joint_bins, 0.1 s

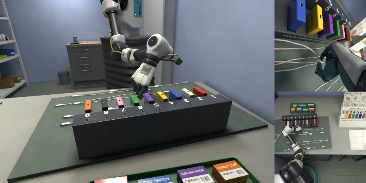R joints 22 16 80 -18 -103 59, 429 -432 62, -31 6 -95, 25 -96 -14, 1, tips 19 35 107, 19 57 108, 7 45 63, -11 43 56, -22 41 51. Torso joints 436. Base. Camera 813 -919 347, -59 71 -39, 77 63 -2

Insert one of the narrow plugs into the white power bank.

125 133 140 143 133 129 0 128 128 128 128 128 128 128 128 128 128 128 128 128 128 128 128 128 128 128
